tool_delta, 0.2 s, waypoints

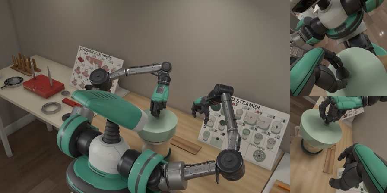R 242 921 1245, 0 100 -1, -61 1 80, 35, tips 15 12 125, 15 81 126, 6 44 74, -10 40 66, -21 39 60. L 41 933 1323, 0 100 0, 37 0 93, 35, tips 15 -19 124, 24 -68 126, 6 -70 125, -10 -41 56, -22 -41 51. Base. Camera 1234, -1 54 84, 100 2 0

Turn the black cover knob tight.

R500502500499500500501t500500500i500500500m500500499r500500500l500501499 L501501499500500444511t499504500i500492500m500494500r500501506l501501505 B499500500
